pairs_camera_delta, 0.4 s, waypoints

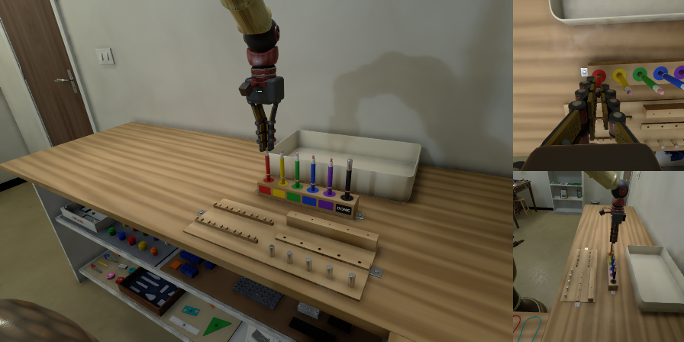R 31 -76 800, 7 89 44, 85 18 -50, 6. Base. Camera 436, -7 -90 -44

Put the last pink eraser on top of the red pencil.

position x=+0 y=+1 z=+1 rotation rx=-0.2 ry=-0.2 rz=+0.4 grip=+16 | base forward=+1 left=+0 turn_left=+0.0
